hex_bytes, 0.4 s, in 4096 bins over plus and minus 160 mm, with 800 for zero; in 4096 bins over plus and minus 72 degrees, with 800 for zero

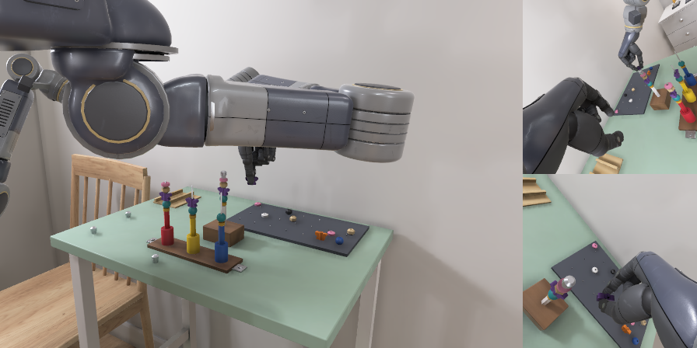R -16 235 850, 5 100 4, 20 -5 98, 0, tips 15 37 124, 17 56 126, 7 45 63, -10 42 56, -22 42 51. L -340 149 900, 44 90 4, -90 44 -8, 14, tips 15 -27 125, 15 -68 126, 6 -44 74, -10 -40 66, -22 -39 60. Base. Camera 391, 1 26 97, 100 -2 0

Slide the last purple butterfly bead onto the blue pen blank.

8F334A6368197E9ABCFFF800800800800800800800800800800800800800800800800800800800800800DAF800800800800800800800800800800800800800800800800800800
